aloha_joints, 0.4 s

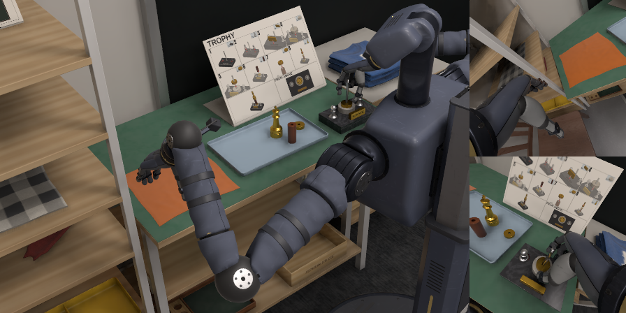R joints 46 92 -53 121 79 -42 44, 468 -347 870, 2 34 -94, 100 -6 0, 32, tips 15 15 125, 15 79 126, 6 44 74, -10 40 66, -22 39 60. L joints 5 70 36 119 76 -100 17, 407 454 1009, 0 0 -100, -100 0 0, 96, tips 15 12 123, 21 -106 124, 4 -106 125, -13 -107 122, -28 -104 102. Torso joints 580. Base. Camera -546 1112 1918, 59 -55 -59, -71 -70 -6
[0.088, 1.222, 0.630, 2.082, 1.332, -1.750, 0.293, 1.00, 0.015, 0.012, 0.123, 0.021, -0.106, 0.124, 0.004, -0.106, 0.125, -0.013, -0.107, 0.122, -0.028, -0.104, 0.102, 0.798, 1.604, -0.932, 2.109, 1.377, -0.734, 0.762, 0.33, 0.015, 0.015, 0.125, 0.015, 0.079, 0.126, 0.006, 0.044, 0.074, -0.010, 0.040, 0.066, -0.022, 0.039, 0.060, 0.580, 0.000, 0.000, 0.000]

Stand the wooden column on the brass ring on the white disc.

[0.088, 1.222, 0.629, 2.081, 1.332, -1.750, 0.293, 1.00, 0.015, 0.012, 0.123, 0.021, -0.106, 0.124, 0.004, -0.106, 0.125, -0.013, -0.107, 0.122, -0.028, -0.104, 0.102, 0.799, 1.604, -0.932, 2.107, 1.380, -0.733, 0.759, 0.40, 0.014, 0.008, 0.125, 0.017, 0.087, 0.126, 0.006, 0.046, 0.088, -0.010, 0.040, 0.065, -0.021, 0.039, 0.060, 0.580, 0.000, 0.000, 0.000]
